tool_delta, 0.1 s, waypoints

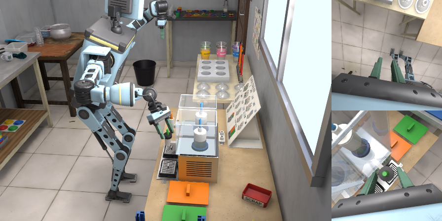R -21 880 1310, 37 86 -35, -69 0 -73, 54. L -44 690 2255, 0 100 0, -13 0 -99, 25. Base. Camera 1109, -2 50 87, 100 3 0

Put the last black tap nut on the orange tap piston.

R504493479 L500499500500500499500 B500500500
